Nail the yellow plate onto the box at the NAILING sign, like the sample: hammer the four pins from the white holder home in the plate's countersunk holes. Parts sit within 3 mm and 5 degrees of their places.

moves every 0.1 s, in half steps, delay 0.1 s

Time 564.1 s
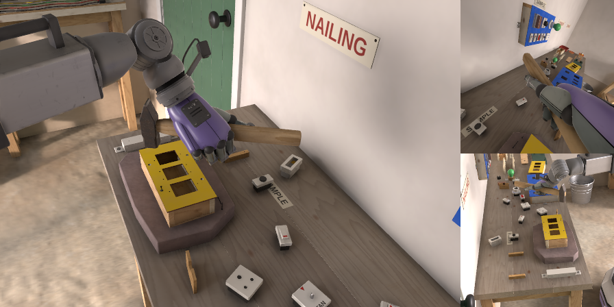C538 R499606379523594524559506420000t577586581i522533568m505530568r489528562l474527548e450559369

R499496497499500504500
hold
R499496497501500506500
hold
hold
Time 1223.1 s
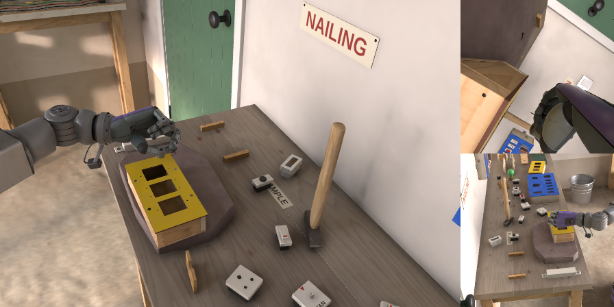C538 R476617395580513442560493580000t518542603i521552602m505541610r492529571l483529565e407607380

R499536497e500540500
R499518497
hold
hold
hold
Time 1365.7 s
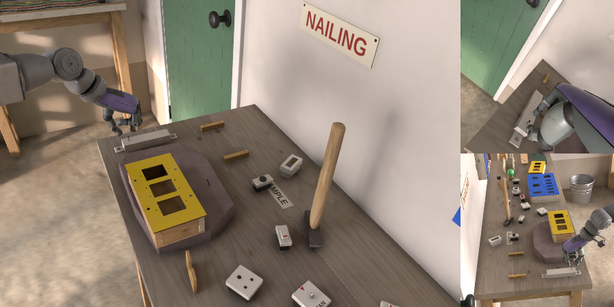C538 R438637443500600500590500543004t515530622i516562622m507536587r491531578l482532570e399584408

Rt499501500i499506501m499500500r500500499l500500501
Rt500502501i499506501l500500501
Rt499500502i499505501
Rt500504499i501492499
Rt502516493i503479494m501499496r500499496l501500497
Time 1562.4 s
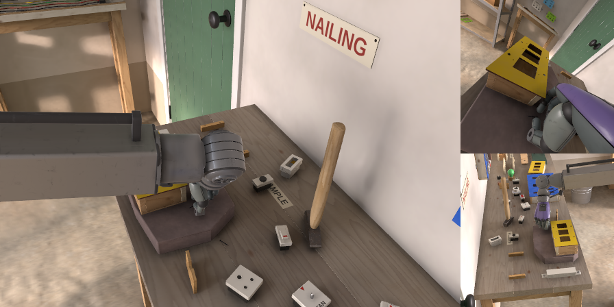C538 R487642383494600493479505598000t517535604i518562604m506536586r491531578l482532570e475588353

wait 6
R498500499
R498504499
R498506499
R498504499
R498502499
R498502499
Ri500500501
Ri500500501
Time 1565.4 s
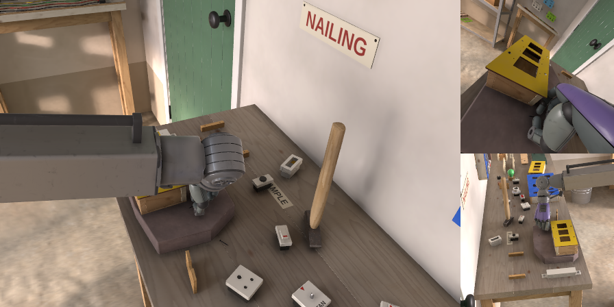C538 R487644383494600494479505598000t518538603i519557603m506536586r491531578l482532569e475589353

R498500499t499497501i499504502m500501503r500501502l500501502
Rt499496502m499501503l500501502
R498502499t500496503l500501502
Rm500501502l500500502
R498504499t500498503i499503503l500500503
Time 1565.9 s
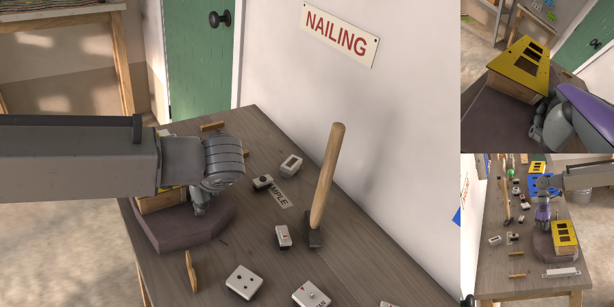C538 R487644383494600493479505598000t517540602i519557602m506536586r491532578l482532568e475589353

Rl500500502
Rt500497504
Rt500496504
Ri499504503
Rt500495505
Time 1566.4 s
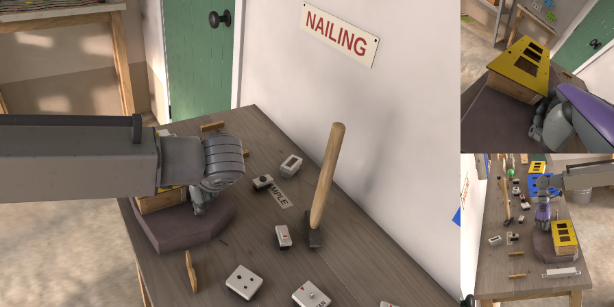C538 R487644383494600494479505598000t518540602i519557603m507536587r491532579l482532570e475589353

hold
Rt500494505i499504503
Rt500497503i500501501
R499504497t500502502i501497500
Ri501497499
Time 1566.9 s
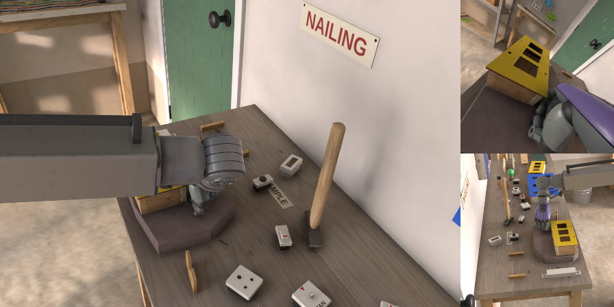C538 R486643383494600494479505598000t518539603i519557603m507536587r491532579l482532570e475589353

Rt500502501
Rt500501501i500498499
hold
Ri499500500
Rt500500502
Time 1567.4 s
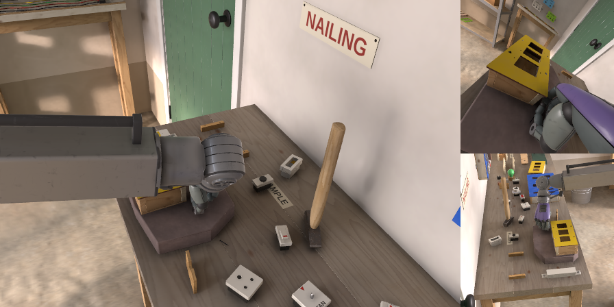C538 R487644383494600494479505598000t518543602i520555603m507536587r491532579l482532570e475589353

Rt500501502
hold
hold
Rt500496502i500499500
Rt500499500i501497498m500499498r500499497l500500499
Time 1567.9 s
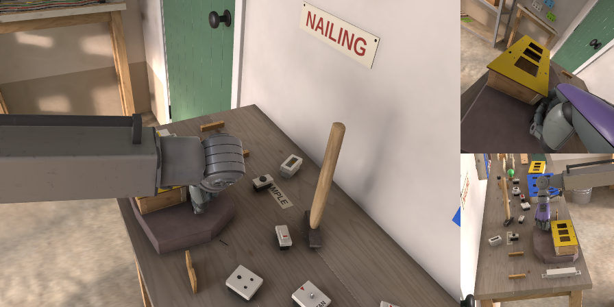C538 R487644383494600494479505598000t518544602i519555603m507536587r491532579l482532570e475589353

Rt500501499i501495497m500498496r500499496l501499497
R498502499t500503499i501494497m500498496r500499496l501499496
Rm500498496r500499496l502499496
Rt500501501i500497499m500498496r500499496l501499496
Rm500498496r500499496
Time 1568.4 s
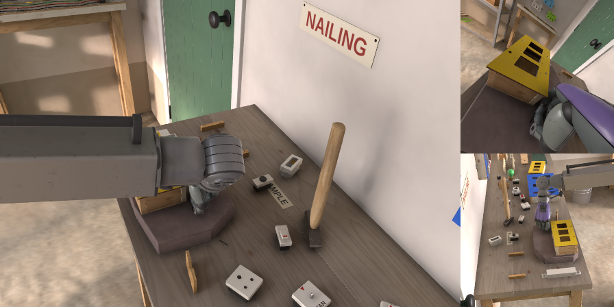C538 R486644383494600493479505598000t518543601i520553602m507534583r491531575l483531566e475589353

Rm500499496r500499496l500500498
Rr500499496
R498498499i501497498m500500498
Rm500500498r500500497
Rt501502500
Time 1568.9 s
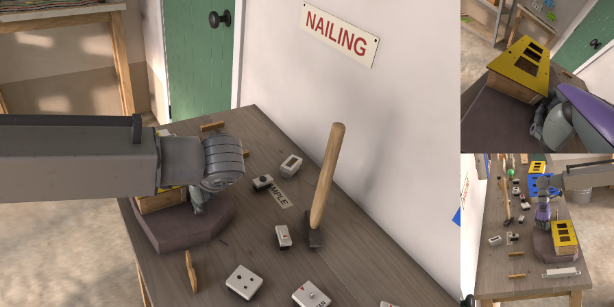C538 R486644383494600493479505598000t518542602i520553603m507533578r492529571l483530562e475589353

Rt501503499i501496498m500500498r500500497l501501500
Rt501504498i501496497m500500497r500500496l501501499
Ri500495497m500500497l501500498
Rt500502500i499497498m500500497r500500496
Rm500500499
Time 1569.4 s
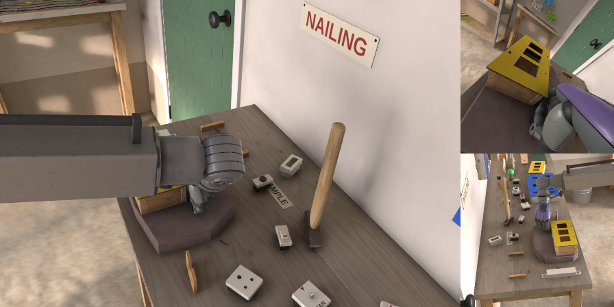C538 R486644383494600493479505598000t518543602i521553602m507533574r492529568l483531560e474589353

Rt500501500i500498499m500500501r500500498l500500501
Rt500502499m500500501
Rt501503499i501497498m500500499r500500498
Rr500500497l501500500
Rt501504498i501496497m500500498l501500499
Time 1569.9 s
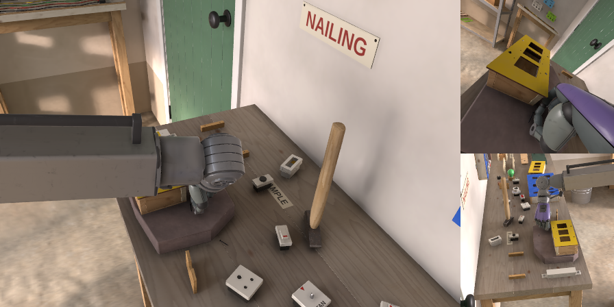C538 R486644383494600493479505598000t518542603i520553603m507533574r492529567l483531559e474589353

R499496497i501495497m500500498r500500497
R499492497t501505498m500500498l500501499
R498490499i501495497r499500497
R500488500
R500490500t501505497i500495496m500500499l501500500
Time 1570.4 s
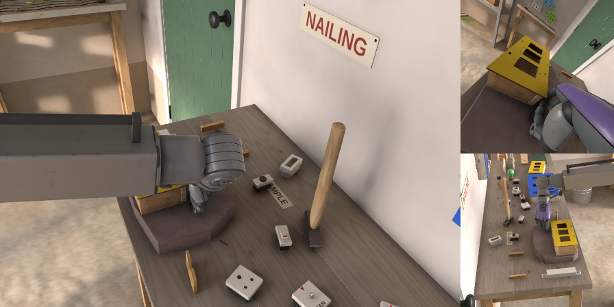C538 R486643383494600493479505598000t518543603i521553603m507533571r492529564l483531557e474588353

R498492499r500500499
hold
Rt500502499i500498498m500499499r500499498l501500499
Rt500499500i500499499m500500502r499500500l501500502
Ri500499499m500500504r500500502l501500505
Ri500499499m500501506r500501504l501500506
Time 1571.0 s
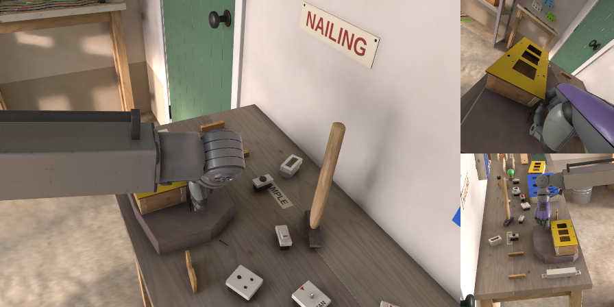C538 R486642383494600493479505598000t518542603i520553602m507532571r492529564l483531556e474587353

Rm500501505r500501504l501500505
Rt500501500m500501504l500500504
hold
hold
R509492497m500500501r499500500l501501502
R518484495t500499500i499501500m500501504r499500502l501501502
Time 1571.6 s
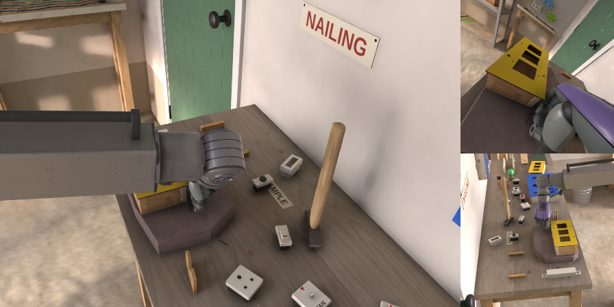C538 R486642383494600493479505598000t517541603i520554602m507534577r492530570l482531562e474587353

R525474495500506500500t500496502i499504501m499502507r499501503l500501504
R523470494501516498500t500494502i499506502m499501503r500502504l500501505
R516466494502528497500t500495501m499501503r500501503l500501504
R510466492503534495500m500501503r500501503
R504466493504538493500r500500502l500501502
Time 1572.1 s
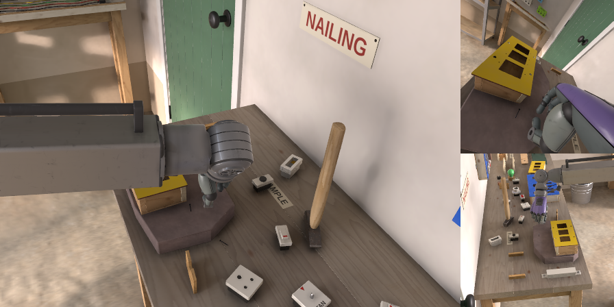C538 R492635382495600495492505600000t517536605i519559604m506535583r492532575l482532567e477582351

R504470493504538493500m500501503l500501502
R503470492503540495500r500500501
R503470492503540495500r500500501
R500474493503540495500l500500501
R497482493504538498500
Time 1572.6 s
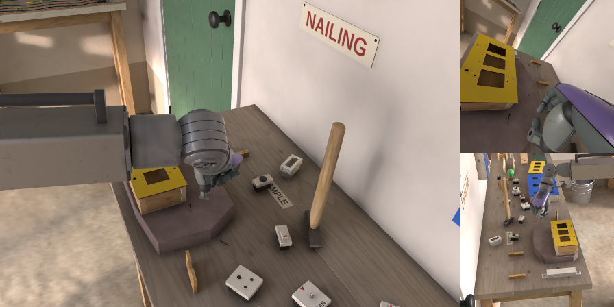C538 R493628380498600499526501597000t517535604i519560604m506536586r491532577l482533569e467576347

R493490493503538502500
R490498493502538504500l501500501
R486500493502540504500
R486502493502540504500
R486502493501538506500l500500501
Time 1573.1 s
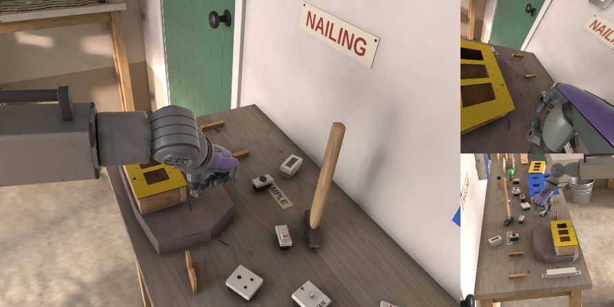C538 R491627379496600502557500582000t517535604i519560604m506536586r492532578l482532570e457575347

R486502493501538506500
R486502493501540506500
R486502493502540504500
R486502493502538504500
R486502493501538506500
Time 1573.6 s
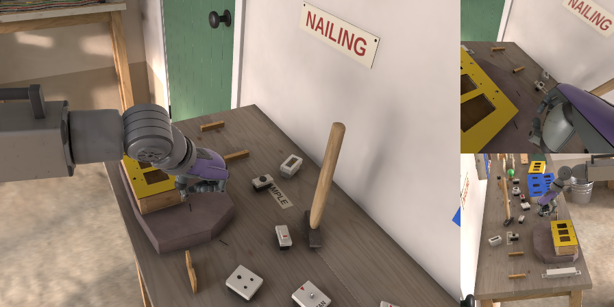C538 R488628378493600506581502559000t517535604i519560604m506536586r492532578l482532570e448576348

R486504493501538506500
R486510496501538506500
R488526500502526504500
R489540505501514503500
R494542506
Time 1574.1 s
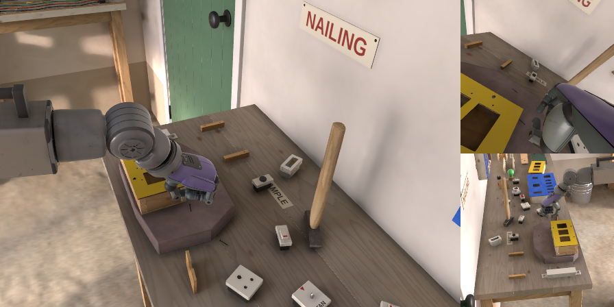C538 R485632377491599510594505534000t517535604i519560604m506536586r492532578l482532570e441577351

R496536507
R497528505
R496522502
R497510501
hold
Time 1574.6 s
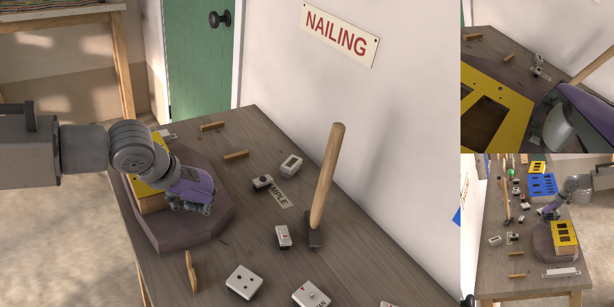C538 R484640379490599510594506533000t517535604i519560604m506536586r492532578l482532570e440585353

hold
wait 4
R498504499499502497500
R498508499
R496510499499502497500
R497508501499502497500
